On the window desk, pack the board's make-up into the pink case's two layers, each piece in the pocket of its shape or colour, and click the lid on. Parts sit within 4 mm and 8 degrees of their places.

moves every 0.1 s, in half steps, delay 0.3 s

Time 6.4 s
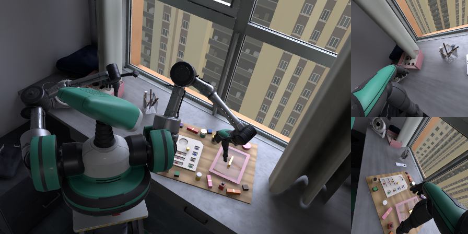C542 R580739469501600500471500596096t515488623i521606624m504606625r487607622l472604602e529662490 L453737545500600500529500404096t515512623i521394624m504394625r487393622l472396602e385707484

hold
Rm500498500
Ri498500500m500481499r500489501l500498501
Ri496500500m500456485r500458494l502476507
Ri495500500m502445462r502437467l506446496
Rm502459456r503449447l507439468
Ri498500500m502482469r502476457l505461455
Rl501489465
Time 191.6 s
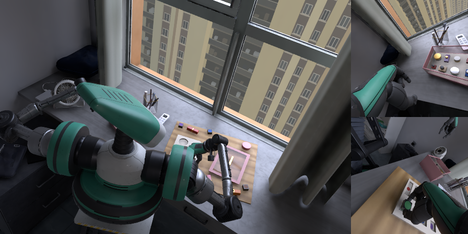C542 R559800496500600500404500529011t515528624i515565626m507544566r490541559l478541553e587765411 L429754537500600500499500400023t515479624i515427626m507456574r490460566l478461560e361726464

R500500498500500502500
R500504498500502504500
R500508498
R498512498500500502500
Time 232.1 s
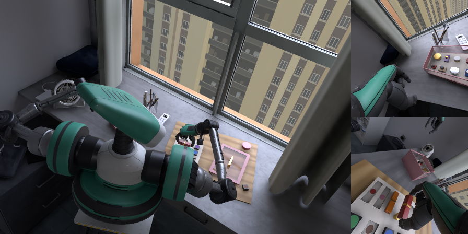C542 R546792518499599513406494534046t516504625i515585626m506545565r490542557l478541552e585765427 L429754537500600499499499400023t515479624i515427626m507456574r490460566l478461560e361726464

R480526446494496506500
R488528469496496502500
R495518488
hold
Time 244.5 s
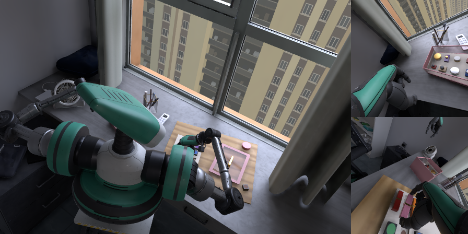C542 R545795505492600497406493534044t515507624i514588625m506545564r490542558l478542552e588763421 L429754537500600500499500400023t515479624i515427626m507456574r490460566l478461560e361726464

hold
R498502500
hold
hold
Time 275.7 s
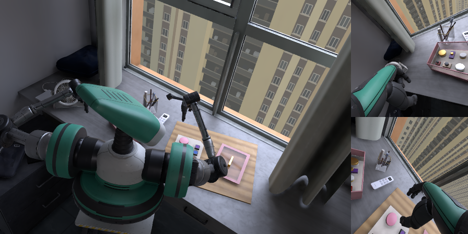C542 R538759545500600500506500600058t515510625i524583626m506583625r490540566l478539559e575758461 L417754532500600500509500400023t515479624i515427626m507456574r490460566l478461560e356726452

B501500574
B501500569
B501500558
B501500545
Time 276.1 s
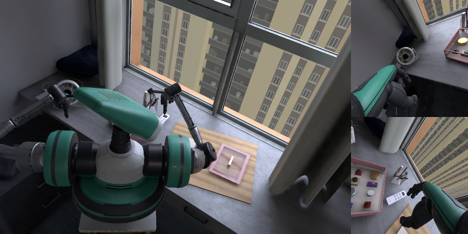C542 R510759554500600500485500599058t515510625i524583626m506583625r490540566l478539559e563758480 L394754517500600500529500404023t515479624i515427626m507456574r490460566l478461560e351726427

R502500500 B500500529
B500500514
hold
hold
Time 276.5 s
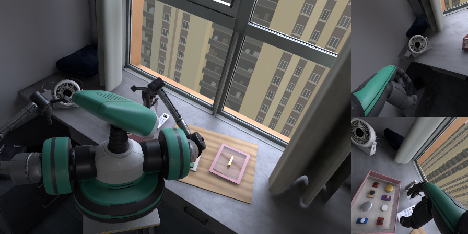C542 R491759558500600500472500596058t515510625i524583626m506583625r490540566l478539559e553758491 L381754505501600500541500409023t515479624i515427626m507456574r490460566l478461560e350726410

hold
hold
R502498498
R511490493500496500500t500506500i500494500m500494500
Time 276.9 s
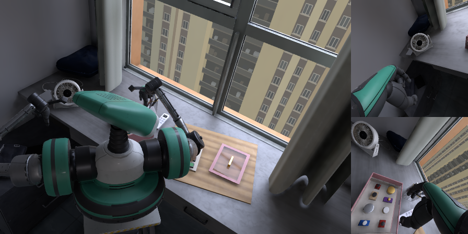C542 R490759558500600500472500596058t515510625i524583626m506583625r490540566l478539559e553758491 L381754505500600500542500409023t515479624i515427626m507456574r490460566l478461560e350726409

R525484486500490500500t500511500i500489500m500488500
R548488474500482500500t500511500i500488500m500488500
R567498463500474500500t500511500i499489500m500489500
R582508454500468500500t500508500m500495500
R588516451500466500500t500504500m500496500
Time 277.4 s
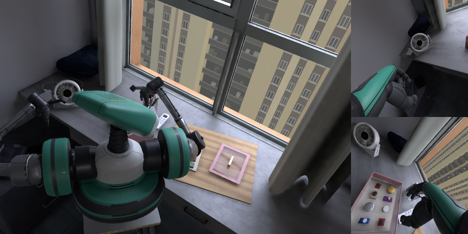C542 R493757556500600500468500595043t515517625i524575626m506575625r490540566l478539559e557758489 L380754505500600500542499409023t515479624i515427626m507456574r490460566l478461560e350726410

R592522451498464500500t500501499i500498499
R590528451498464500500t500502500m500499500
R590532451498464500500e551508414
R588536451500466498500t500501500i500501500e535516414
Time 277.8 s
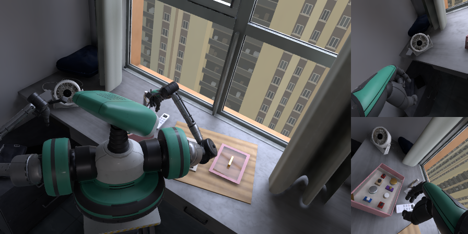C542 R510759547500600501448499586026t515526625i523567626m506567625r490540566l478539559e574758475 L381754505500600500542500409023t515479624i515427626m507456574r490460566l478461560e350726410

R588540453498466498500e520520419
R586546454498466500500e512518425
R584552456498468500500
R582558456498468500500
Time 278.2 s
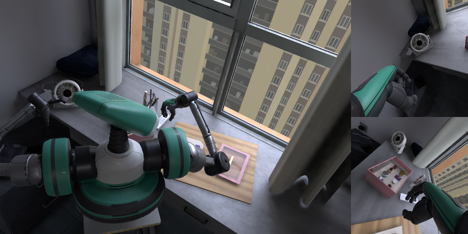C542 R528766537500600501429499571024t515527625i523566625m506566625r490540566l478539559e582761458 L381754505501600500542499409023t515479624i515427626m507456574r490460566l478461560e350726410

R577564460498470498500
R571572463498474500500
R556576470498480500500
R542574477498484498500
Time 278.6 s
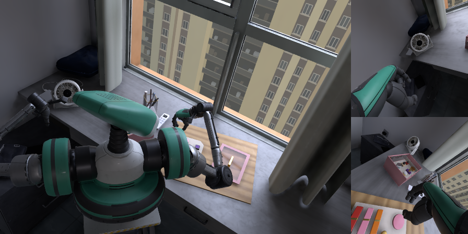C542 R544776528499600501415499553025t515527624i523567625m506566625r490540566l478539559e582765444 L381754505500600500542500409023t515479624i515427626m507456574r490460566l478461560e350726410

R525562486498490498500
R513546493
R504524498
hold
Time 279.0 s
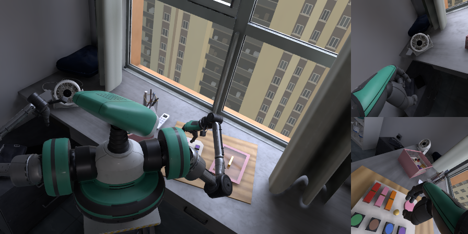C542 R555791523500600500409500541025t515527624i523567625m506566625r490540566l478539560e581766437 L381754505500600500542500409023t515479624i515427626m507456574r490460566l478461560e350726410

hold
hold
hold
R500500500
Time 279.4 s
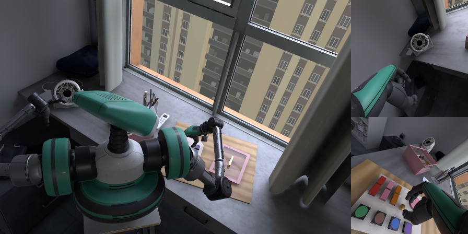C542 R556795522500600500409500540025t515527624i523567625m506566625r490540566l478539559e580767436 L381754505500600500542500409023t515479624i515427626m507456574r490460566l478461560e350726410

R498500502
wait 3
R502510496
R506520496
R504530496
